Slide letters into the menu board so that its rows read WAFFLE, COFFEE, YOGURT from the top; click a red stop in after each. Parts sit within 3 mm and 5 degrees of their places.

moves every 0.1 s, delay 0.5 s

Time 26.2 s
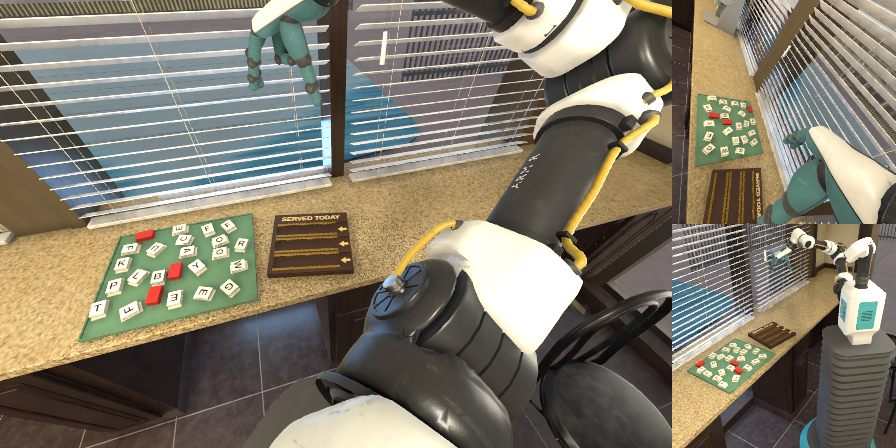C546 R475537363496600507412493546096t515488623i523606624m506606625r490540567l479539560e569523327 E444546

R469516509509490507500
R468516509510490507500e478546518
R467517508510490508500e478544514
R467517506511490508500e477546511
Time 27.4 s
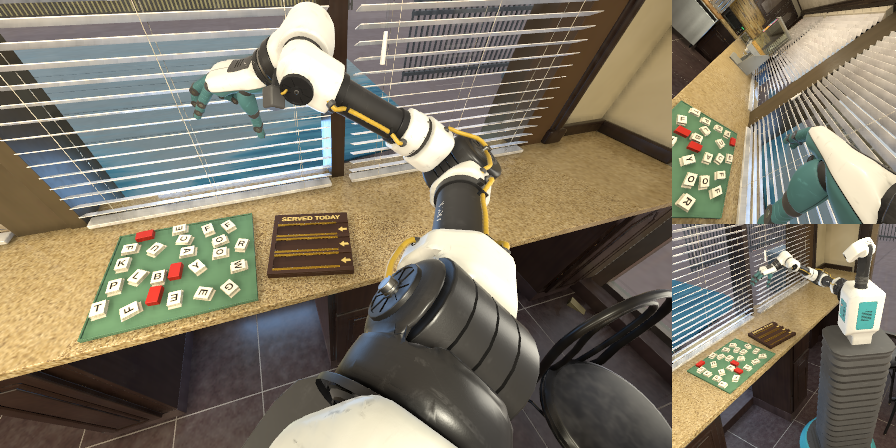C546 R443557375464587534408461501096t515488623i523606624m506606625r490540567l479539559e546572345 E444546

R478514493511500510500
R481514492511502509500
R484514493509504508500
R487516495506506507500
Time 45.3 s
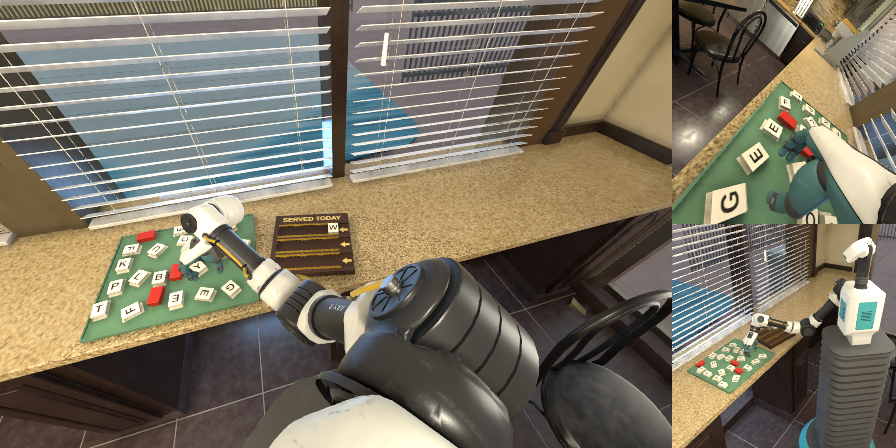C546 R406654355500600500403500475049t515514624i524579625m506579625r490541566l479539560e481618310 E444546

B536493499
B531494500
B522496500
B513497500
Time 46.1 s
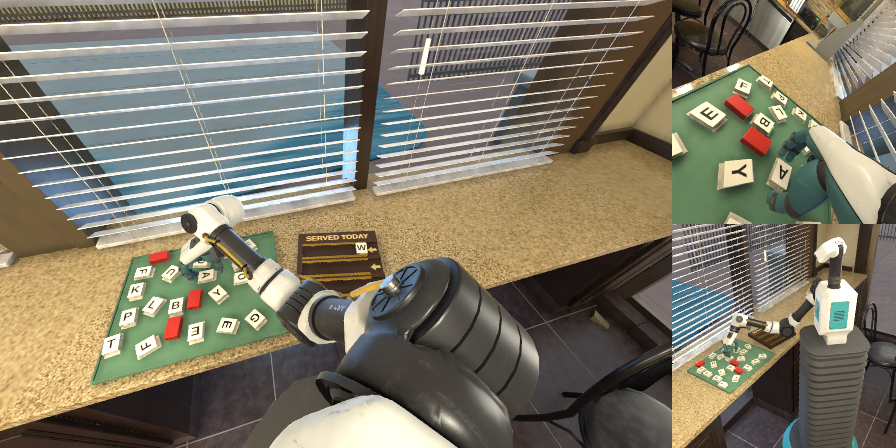C546 R407654354500600500403500475049t515514624i524579625m506579625r490541566l479539560e484619307 E444546

hold
R496501501
R495501500
R494504499
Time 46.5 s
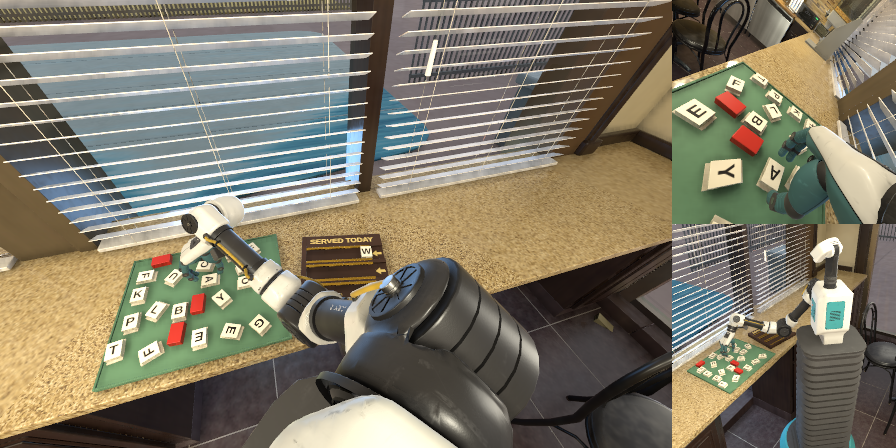C546 R407654354500600500403500475049t515514624i524579625m506579625r490541566l479539560e484619307 E444546

R494508499
R496512499
R498514499
R500512499
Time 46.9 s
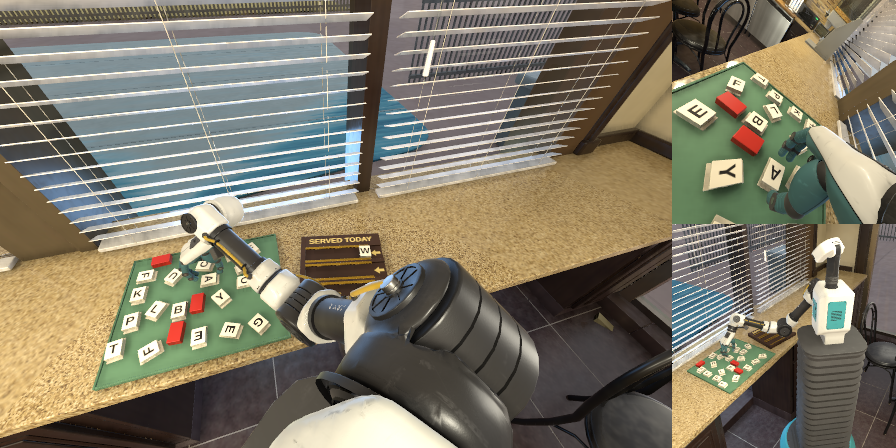C546 R406655354500600500403500475049t515514624i524579625m506579625r490541566l479539560e483618307 E444546

R501508499
R501503499
hold
hold
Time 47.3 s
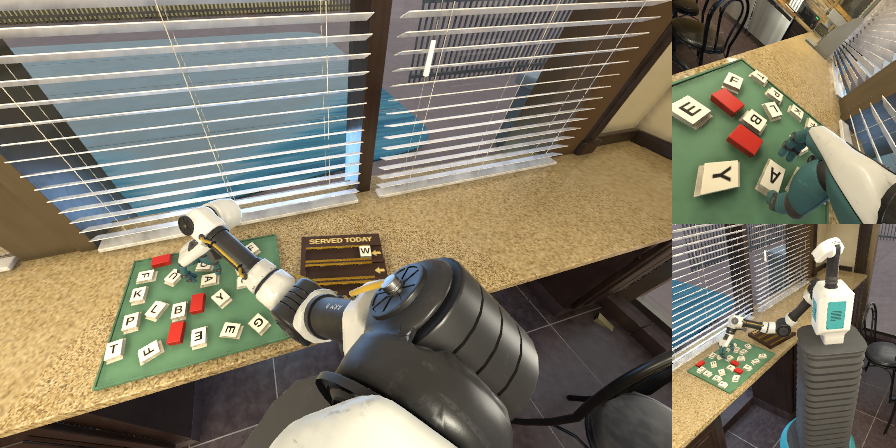C546 R404659355500600500403500475049t515514624i524579625m506579625r490541566l479539560e481617307 E444546

hold
hold
Rt500512500i500488500m500488500
Rt500504500i500498500m500498500
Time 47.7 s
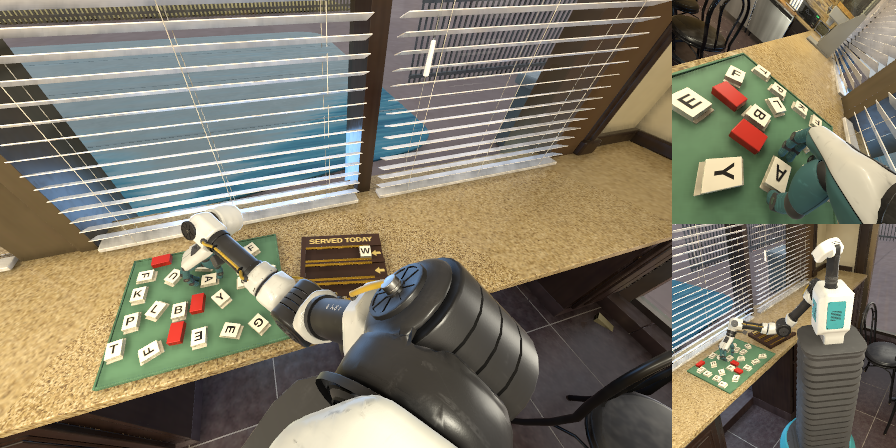C546 R404662355500600500403500475049t515514624i524579625m506579625r490541566l479539560e481618307 E444546

Rt501509499i500496499m500496499r500500498l500501498
Rt501515497i499494499m500495498r500500497l501500497
Rt501517497i499491499m500492498l501500497
Rt501516497i499490499m500491498r500500497l501500497
R500495498t501516496i499490498m500491498r500500497
R500489498l500500498
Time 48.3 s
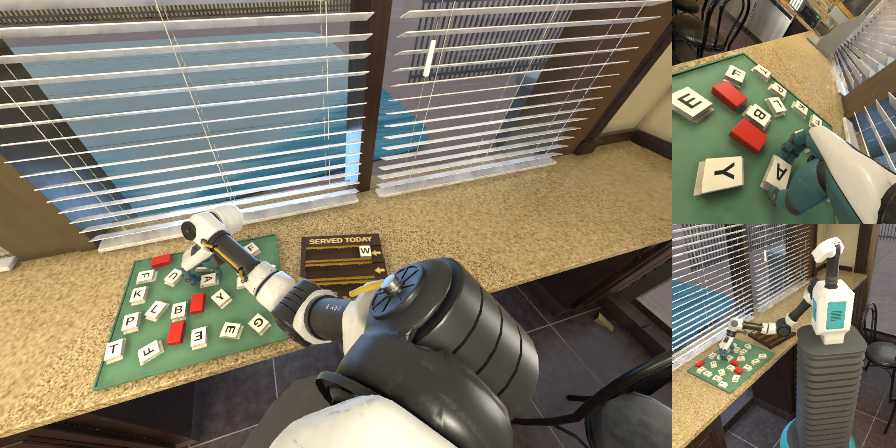C546 R404662355500600500403500475040t515519625i524574626m506574625r490541566l479539560e481618307 E444546

R501482499r499500497l500500498
R503476500
R508476501500498500500t502517496r500501497l500501498
R516481502499495500500
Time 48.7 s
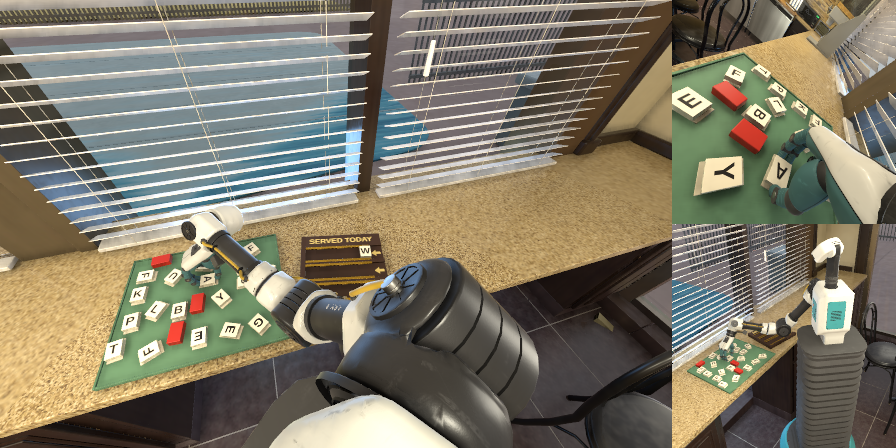C546 R404662355500600500403500475036t515522624i523573626m506573625r491541562l480539556e481618307 E444546

R527489504499491500500
R536495506500489500500r499501499l500501499
R545498508500486500500
R552499509500484500500
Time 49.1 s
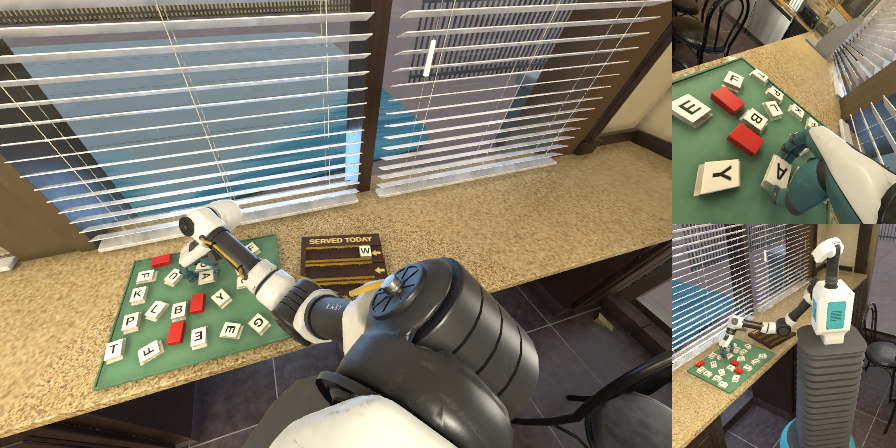C546 R405655355500600500403500475036t515522624i523572625m506573625r490540559l479539553e482617308 E444546

R560499511500481500500t501517496r500501499l500501499
R565499512500479500500
R570498513499478500500
R573498514499477500500
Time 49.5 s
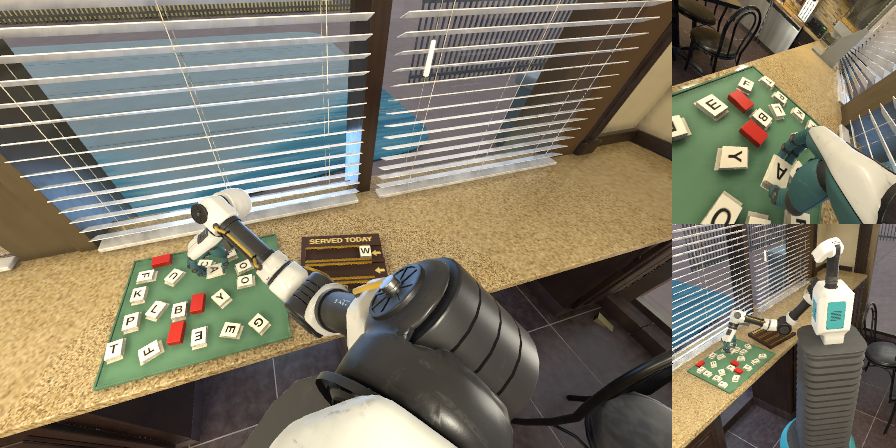C546 R415652357500600500407500463036t515522624i523572625m506573625r490542557l479541552e492619313 E444546

R577498515500476500500
R578499515500475500500
R578499515500475500500
R578499515499476499500
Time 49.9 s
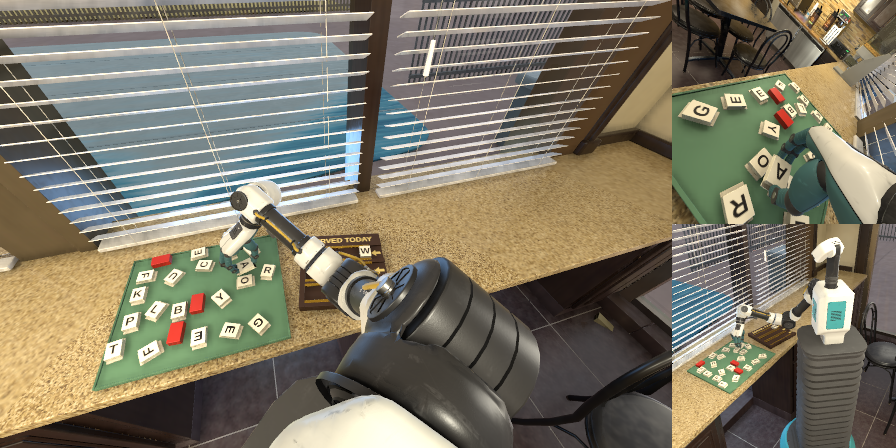C546 R438652361500600500419500441036t515522624i523572625m506573625r490543556l478542551e513616323 E444546

R577498515499477499500
R574498514500477499500
R570499513500478500500
R565499512500479500500
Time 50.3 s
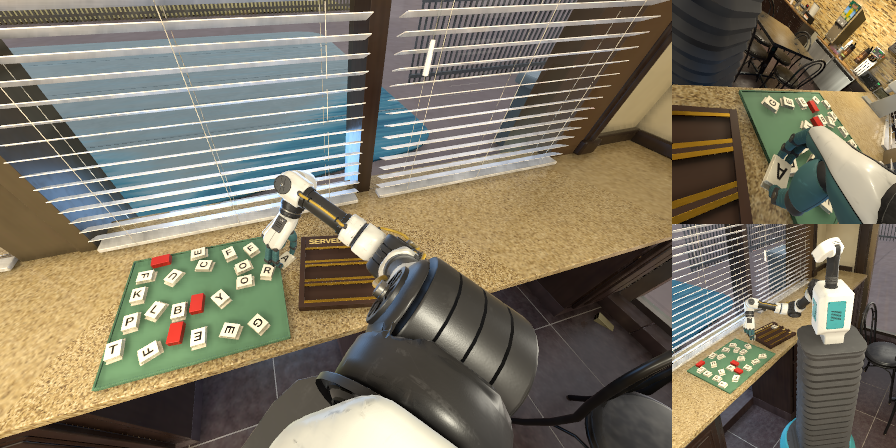C546 R468652367499600500442500418036t515522624i523572625m506573625r490543556l478542551e535605331 E444546

R559499511500481500500
R553499510500483499500
R545500508500486499500
R536500506500488499500
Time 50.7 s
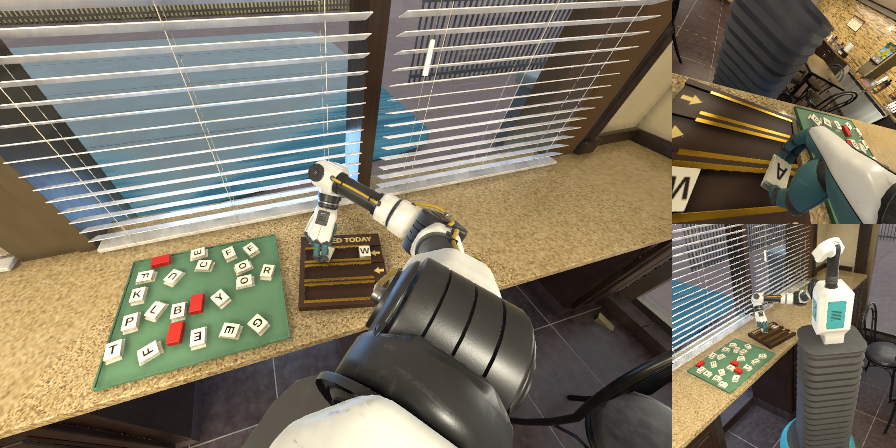C546 R497652372500600500471500404036t515522624i523572625m506573625r490543556l478542551e549592335 E444546

R526500504500491500500
R516500502500495500500
R508499500
R502499498500499499500
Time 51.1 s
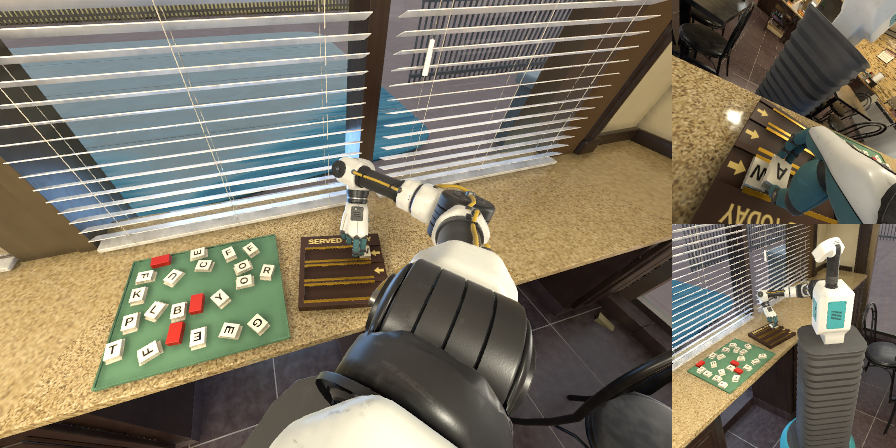C546 R519653377499600500495500400036t515522624i523572625m506573625r490543556l478542551e556583336 E444546

R500498498
hold
hold
B499501500
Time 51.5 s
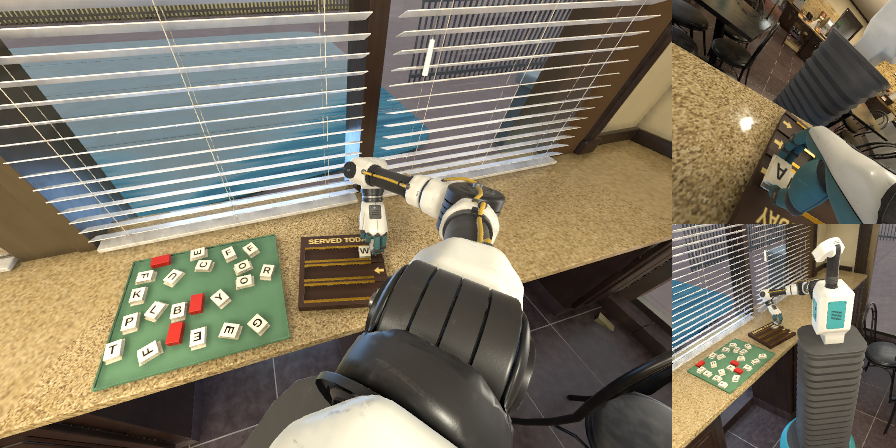C546 R529653379499600499505499400036t515522624i523572625m506573625r490543556l478542551e557581336 E444546

B499504499
B499506499
hold
hold
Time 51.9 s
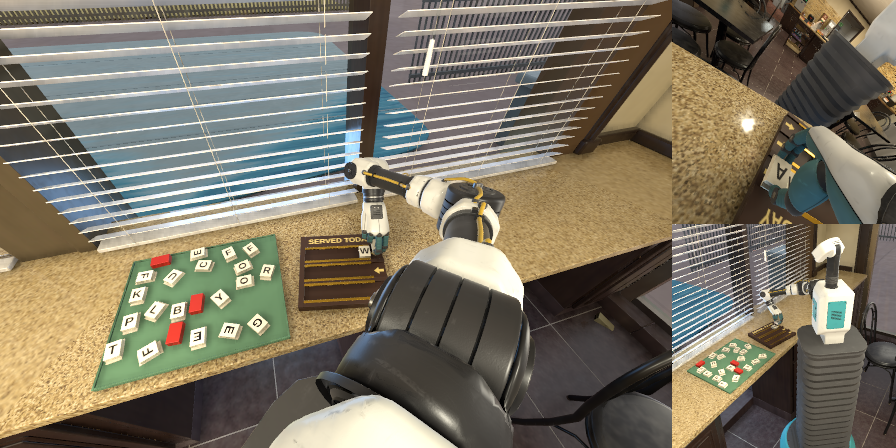C546 R529653379500600499506499400036t515522624i523572625m506573625r490543556l478542551e557581336 E444546

hold
hold
hold
hold
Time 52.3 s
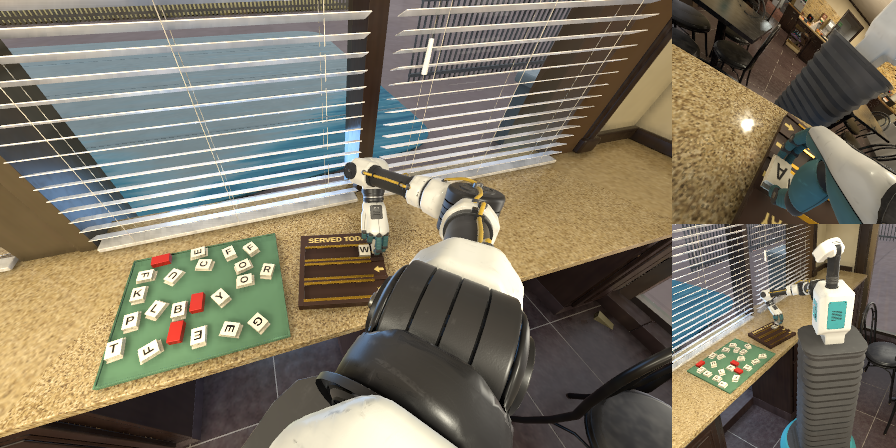C546 R529653378500600499506499400036t515522624i523572625m506573625r490543556l478542551e557581336 E444546

hold
R499499498
R499502499500500499500
R500504499
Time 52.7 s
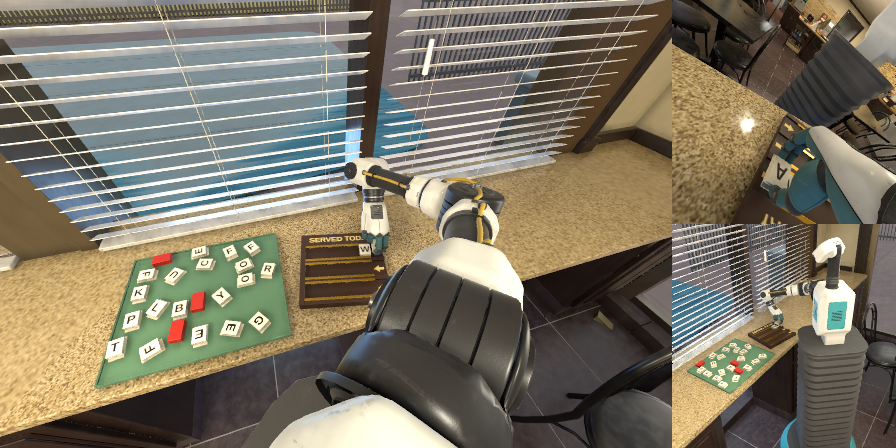C546 R529654378500600499506499400036t515522624i523572625m506573625r490543556l478542551e557581336 E444546

R500505500500500499500
R500504499499500499500
R499503498
R499501498500500499500
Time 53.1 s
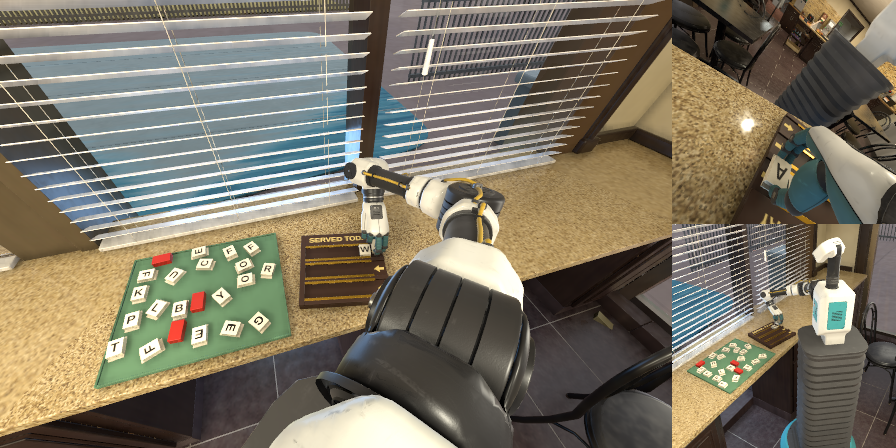C546 R529654379500600499506499400036t515522624i523572625m506573625r490543556l478542551e557582336 E444546

hold
hold
hold
R500498499
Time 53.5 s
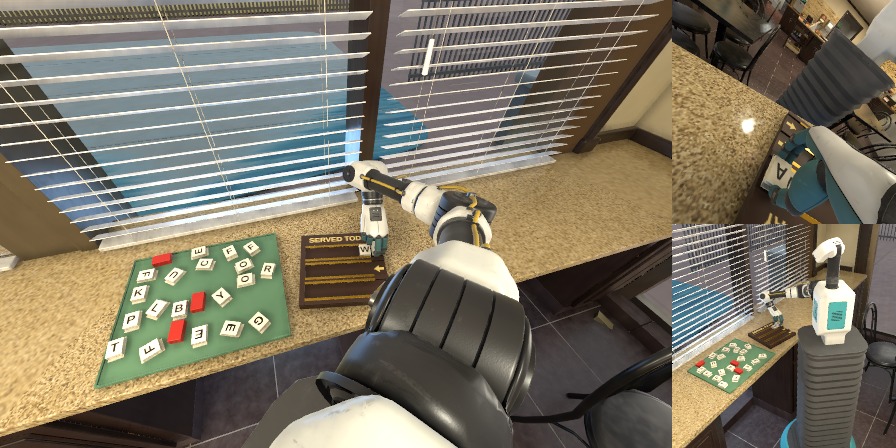C546 R529656379501600498505498400036t515522624i523572625m506573625r490543556l478542551e554587335 E444546

hold
R500500499
R500501499
R500503499
R499502499
R499502498
hold
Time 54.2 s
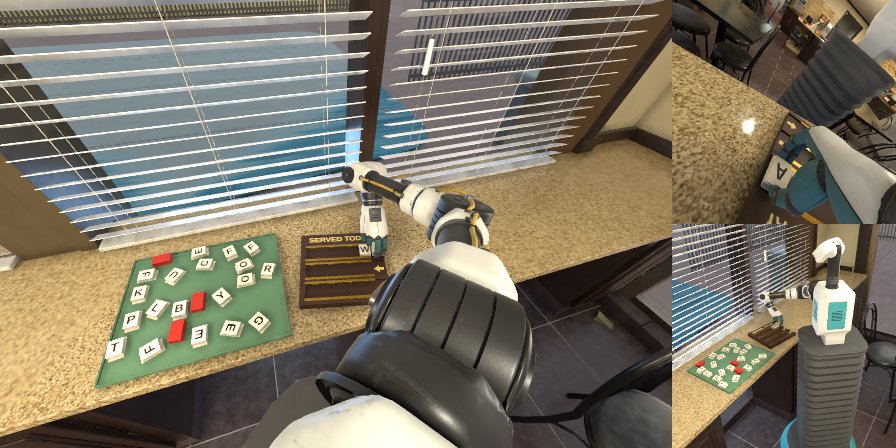C546 R529657379502600498506498400036t515522624i523572625m506573625r490543556l478542551e554587335 E444546

hold
Rt501509499i500496499m500496499
Rt500501500i500500501m500499500
Rt500498500i500502500m500502500
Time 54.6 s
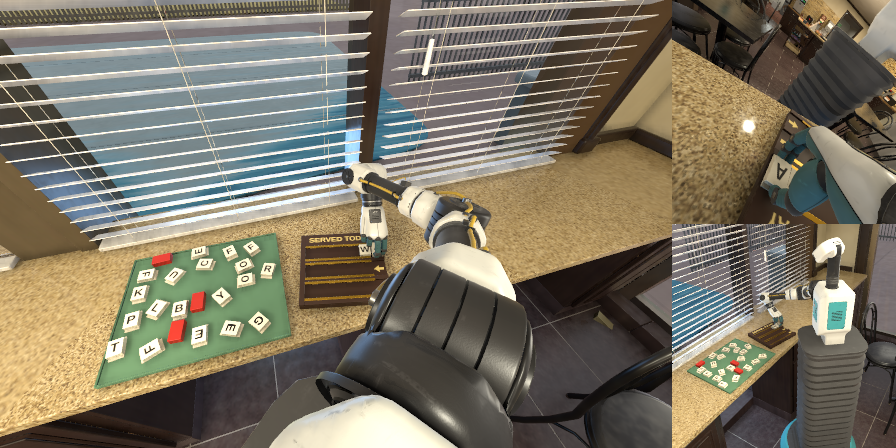C546 R529658379502600498506498400036t515522624i523572625m506573625r490543556l478542551e553589335 E444546

Rt500496500i500504500m500504500
Rt500496500m500504500
Rt500496500
Rt500496500m500501500
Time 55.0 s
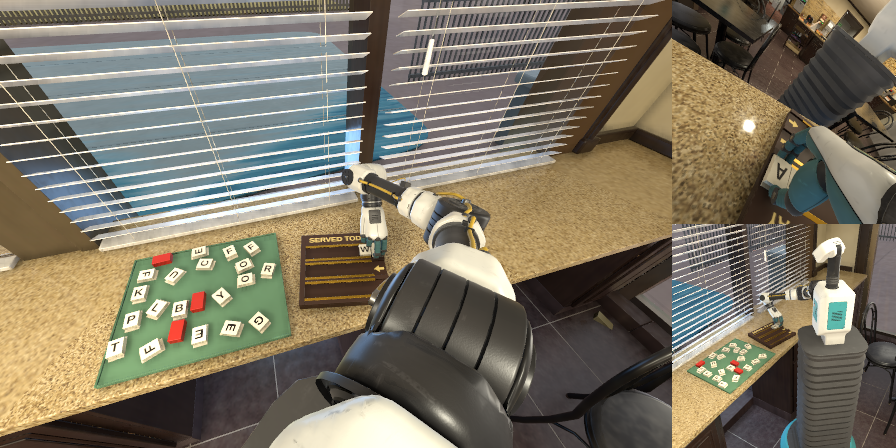C546 R529659379502600499506498400037t515521624i524574626m506573625r490543556l478542551e553589335 E444546

Rt500496500
hold
Rt500496501
R500494499
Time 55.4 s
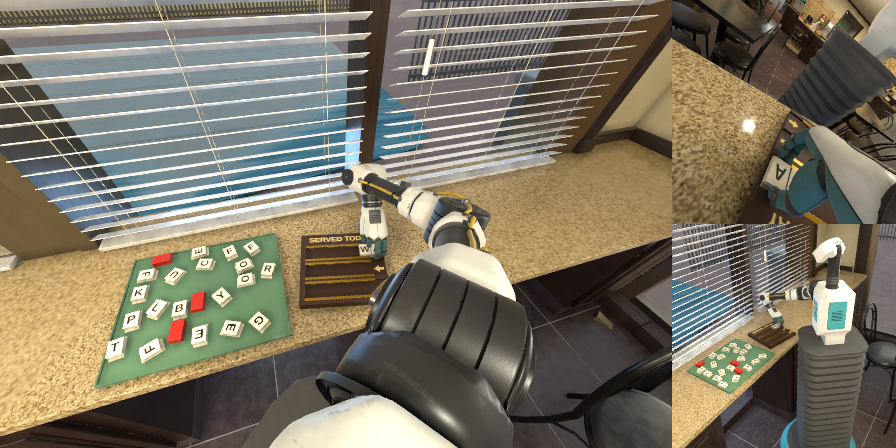C546 R529659379502600499506498400044t515518624i524577626m506578625r490543556l478542551e553589335 E444546

R500488499
R499484498t500499500r500499502l500499501
R496485497500502500500t500502500r500499504l500498504
R491489497500506500500l501497504
R486493497500510500500r500499506l501499505
R480496496500514500500
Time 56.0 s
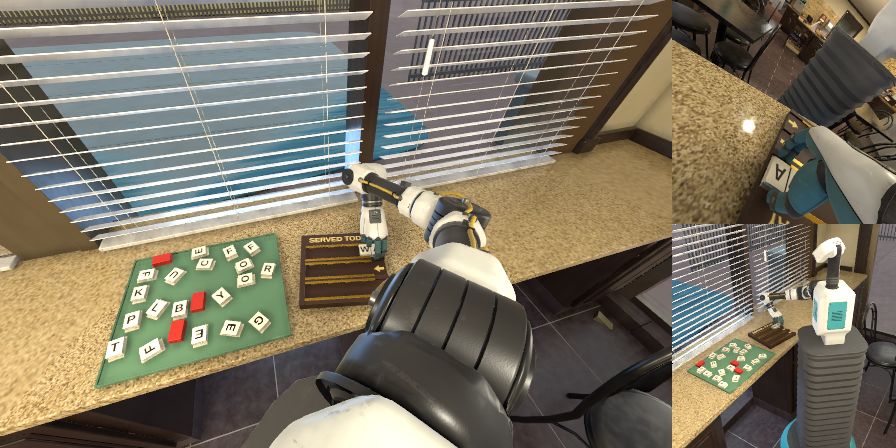C546 R529657379502600499506498400049t515514625i524577626m506578625r490543556l478542551e554587335 E444546

R475498496500517500500r500499505l500500503
R470499495500521501500r500500502
R466498495501525501500r500500502l500500502
R462498494501529500500
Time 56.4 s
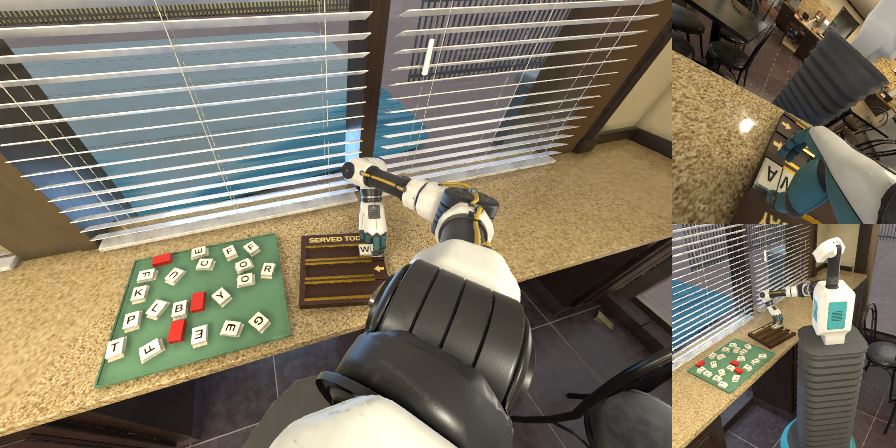C546 R526653379502600498499498400047t515515625i524577626m506578625r490541561l478539555e555584336 E444546

R459498494501532500500l501500501
R456498494500535501500
R454498495500538501500
R452499495500540501500
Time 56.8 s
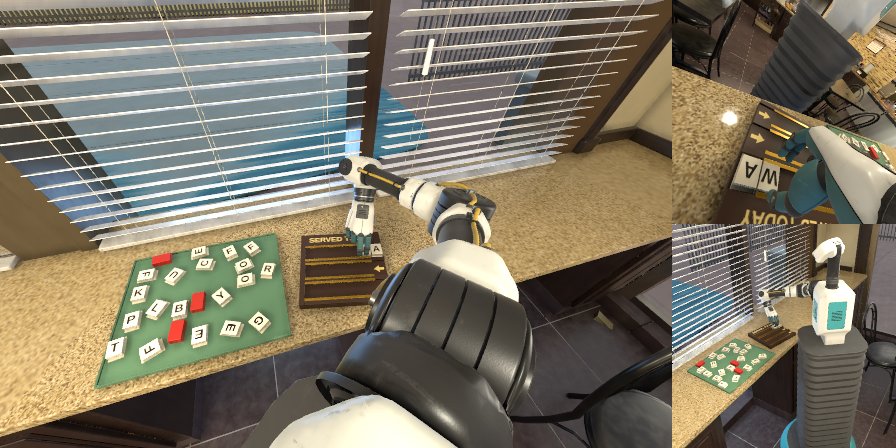C546 R516653377501600498472499404047t515516625i524577626m506578625r490540565l478539559e555584336 E444546

R450499495501542501500
R452499495501541500500
R455498496501539500500
R458499497501538501500
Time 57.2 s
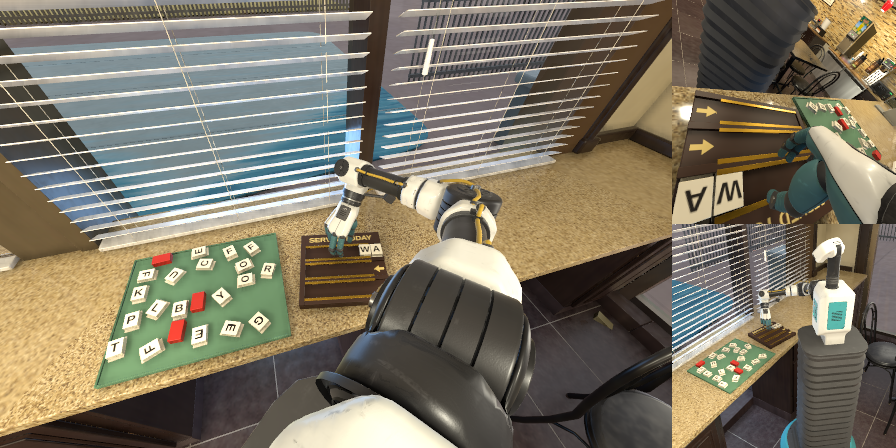C546 R499653376501600498433499426047t515516625i524577626m506578625r490540566l479539560e557581336 E444546

R461499498501537501500
R462499498501536501500
R462499499501536500500
R462499500502538500500
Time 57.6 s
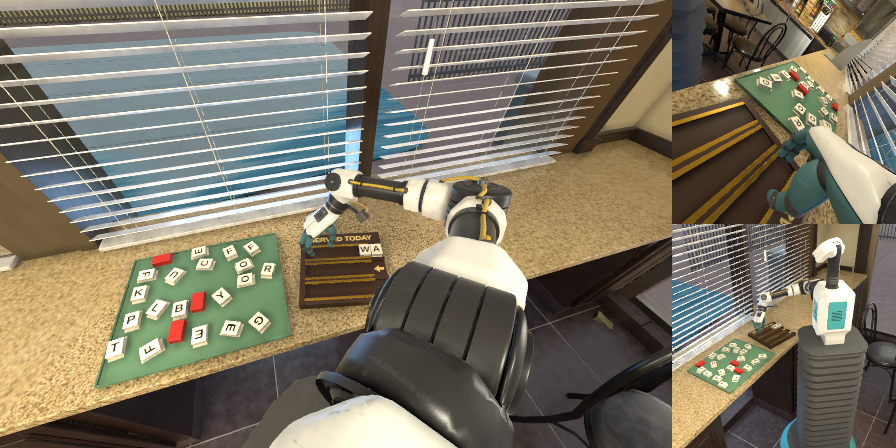C546 R481653375501600498404500471047t515516625i524577626m506578625r490540566l479539560e560580335 E444546

R462499500502541500500
R462498501502544500500
R463499503501546499500
R464499504501547499500
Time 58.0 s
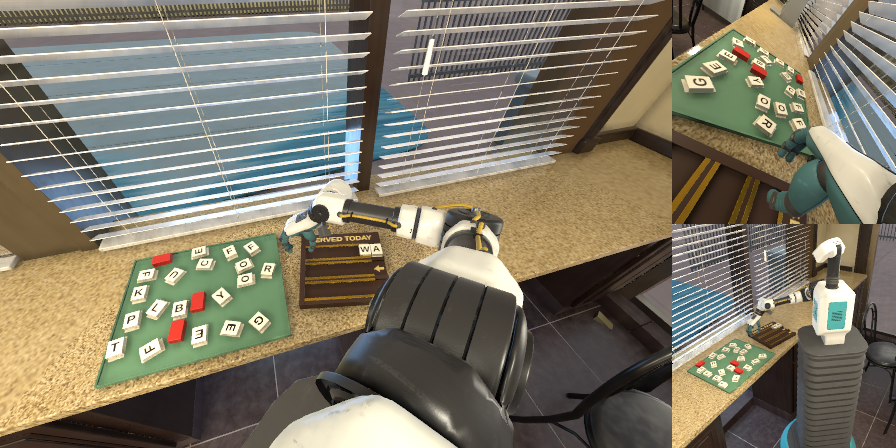C546 R467653375499600498402500519047t515516625i524577626m506578625r490540566l479539560e557597327 E444546

R467499503501546499500
R469499503501545499500
R472499503500543498500
R475499504500542498500
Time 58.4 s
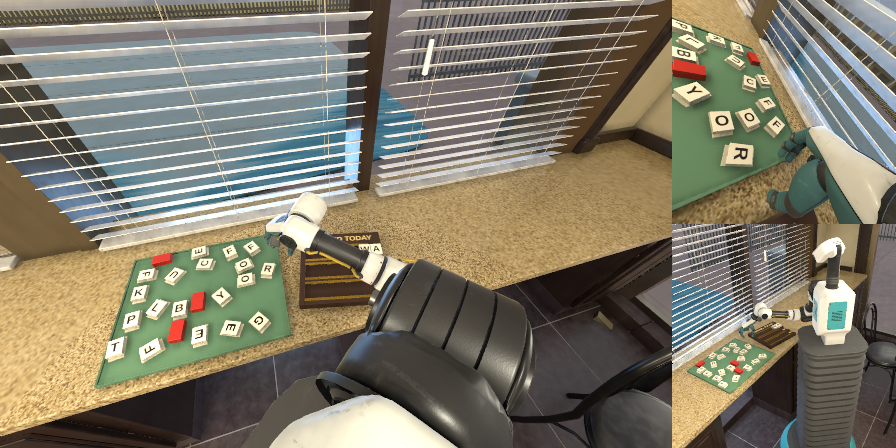C546 R453653376498600500427499569047t515516625i524577626m506578625r490540566l479539560e532623311 E444546

R477498505500540498500
R479498505501537499500
R482498504501534499500
R485499504500531500500
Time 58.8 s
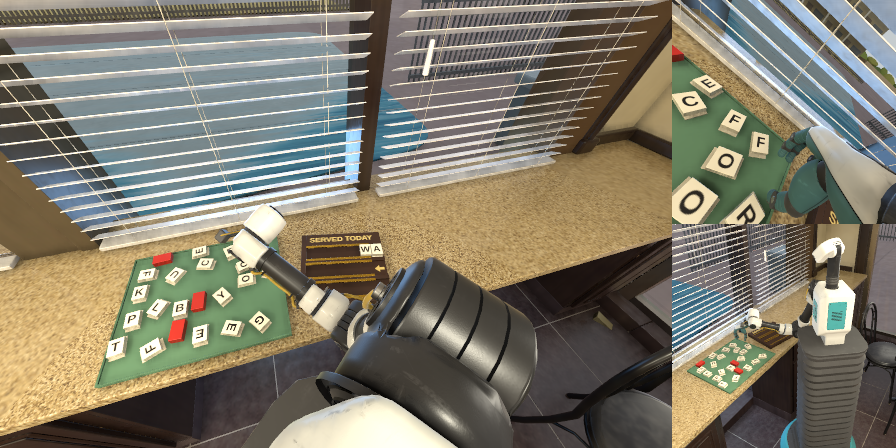C546 R441653378498600500479499598047t515516625i524577626m506578625r490540566l479539560e502628300 E444546

R487498504500529500500
R489500504500525500500
R491502503500522500500
R494504502500517500500
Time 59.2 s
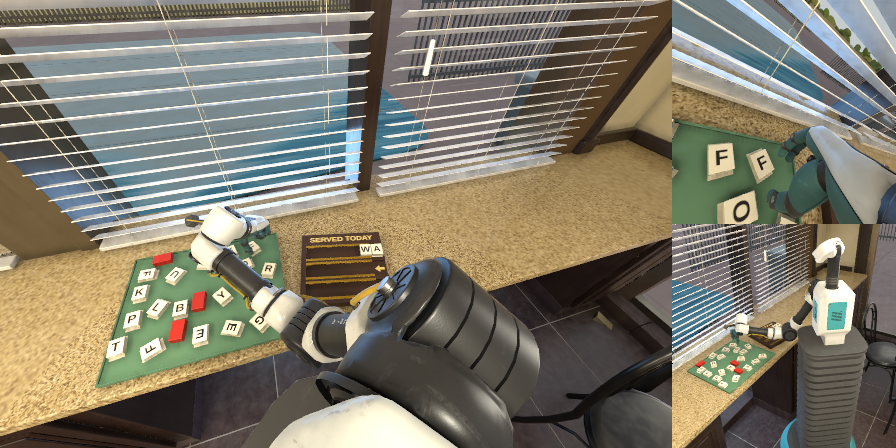C546 R433653381500600501529499596047t515516625i524577626m506578625r490540566l479539560e482621300 E444546

R496504501500514500500
R497503501500509500500
R498502500500505500500
hold
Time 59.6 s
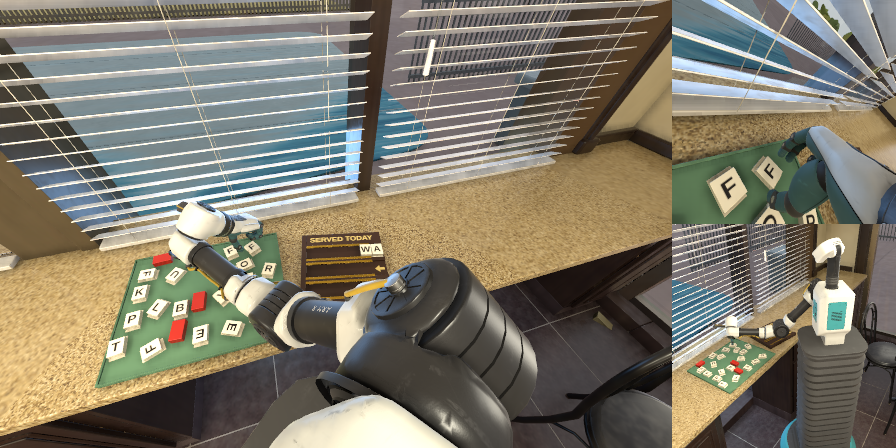C546 R429654383500600500560500580047t515516625i524577626m506578625r490540566l479539560e470611305 E444546

hold
hold
R503499500t500501500i500499500m500499500
R505500501t501506499i500497499m500497499r500500499l500500499
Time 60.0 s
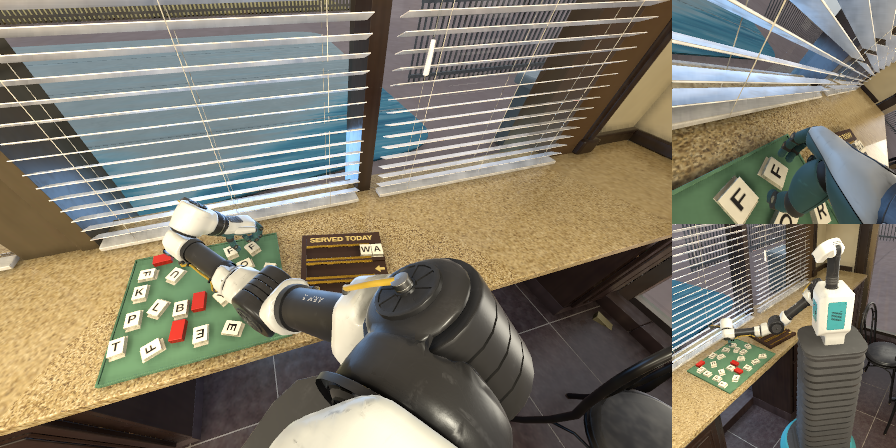C546 R427656383500600500570500571047t515516625i524577626m506578625r490540566l479539560e466606307 E444546

R507504502t500501500i500499500m500499500r500499500l500499500
R507507501t500507499i500496499m500497499r500500499l500500499
R505509500t500499500i500500501m500500501r500500501l500500501
R502509499i500501500r500501500
R500508499m500501500
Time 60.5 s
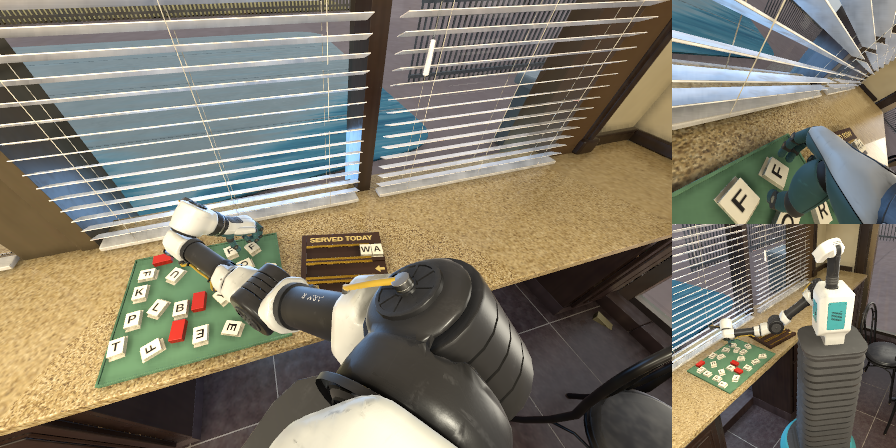C546 R428657384500600500571500571044t515517625i524576625m506577625r490540566l479539559e466606308 E444546

R500506499
hold
Rr500499500
hold
